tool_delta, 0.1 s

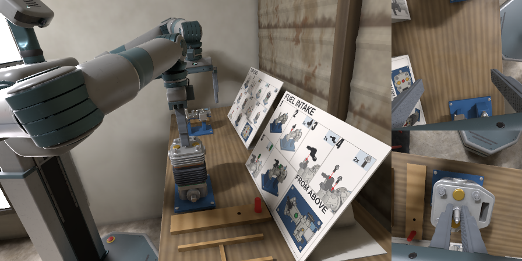R -70 300 639, 0 100 1, -5 -1 100, 15. L -20 271 917, 0 100 -1, -100 0 -7, 126. Base. Camera 493, -5 39 92, 99 13 0

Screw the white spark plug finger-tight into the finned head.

R499499500500500573485 L500500500 B500500500
